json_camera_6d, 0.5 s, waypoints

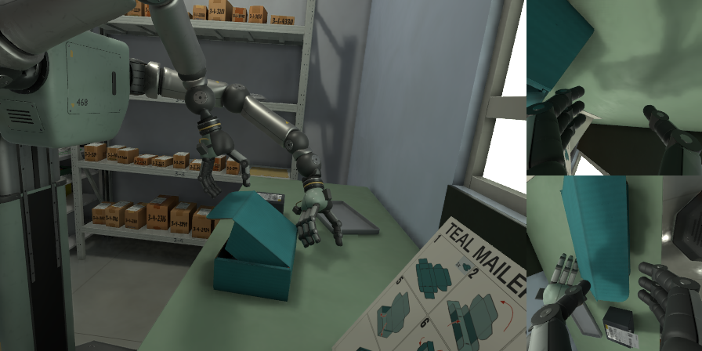R -87 27 857, 31 94 15, -94 27 23, 70, tips 0 -44 145, 23 43 146, 0 43 146, -23 43 146. L 170 176 889, 13 89 -43, 82 14 55, 86, tips 0 52 145, 23 -51 146, 0 -51 146, -23 -50 146. Base. Camera 1218, 7 -97 -23
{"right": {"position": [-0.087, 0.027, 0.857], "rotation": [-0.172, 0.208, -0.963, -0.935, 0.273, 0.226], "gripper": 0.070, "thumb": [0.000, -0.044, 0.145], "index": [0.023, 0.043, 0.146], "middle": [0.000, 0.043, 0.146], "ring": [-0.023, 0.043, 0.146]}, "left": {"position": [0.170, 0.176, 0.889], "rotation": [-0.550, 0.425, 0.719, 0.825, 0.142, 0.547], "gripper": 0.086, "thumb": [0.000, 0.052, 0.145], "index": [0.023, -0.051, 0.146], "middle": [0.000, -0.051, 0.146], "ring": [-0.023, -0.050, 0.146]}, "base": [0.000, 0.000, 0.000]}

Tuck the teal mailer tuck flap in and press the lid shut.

{"right": {"position": [-0.057, 0.034, 0.852], "rotation": [-0.170, 0.210, -0.963, -0.948, 0.230, 0.218], "gripper": 0.056, "thumb": [0.000, -0.039, 0.145], "index": [0.023, 0.038, 0.146], "middle": [0.000, 0.038, 0.146], "ring": [-0.023, 0.038, 0.146]}, "left": {"position": [0.170, 0.177, 0.889], "rotation": [-0.551, 0.424, 0.719, 0.825, 0.142, 0.547], "gripper": 0.086, "thumb": [0.000, 0.053, 0.145], "index": [0.023, -0.050, 0.146], "middle": [0.000, -0.052, 0.146], "ring": [-0.023, -0.051, 0.146]}, "base": [0.000, 0.000, 0.000]}
